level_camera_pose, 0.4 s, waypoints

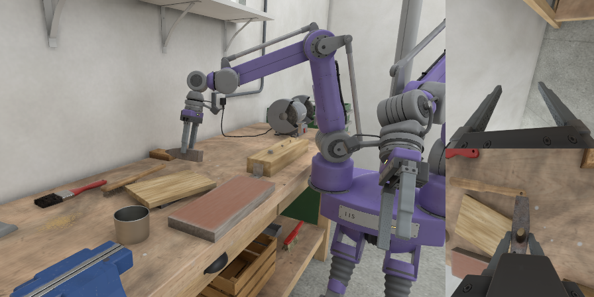R -122 286 1024, -16 97 -18, 44 23 87, 36. L 266 254 417, -31 73 -61, 16 67 72, 80. Camera 389, 0 26 96, 100 -1 0
R469571506484597482544523587036 L567564354469573439516567572080

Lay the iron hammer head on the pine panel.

R465569482493600500546504589026
